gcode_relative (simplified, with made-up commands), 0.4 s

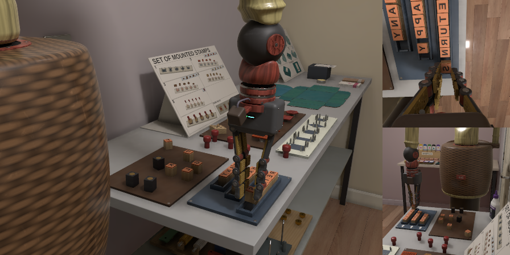R 427 -229 54, -1 1 -100, 4 -100 -1, 19. Camera -181 -488 395, 79 52 -32, 55 -84 1

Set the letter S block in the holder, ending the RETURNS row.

G91 G1 X-0.6 Y-0.4 Z-1.3 A0.0 B0.0 C0.0 S11.3
